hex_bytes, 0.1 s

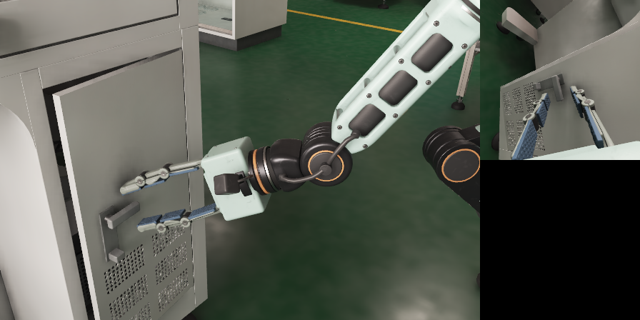R -138 422 613, -90 40 16, -36 -91 22, 50. Camera 875, 0 49 87, 100 -1 0

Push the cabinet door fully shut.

7F781C83F7DD7CA82BA3D
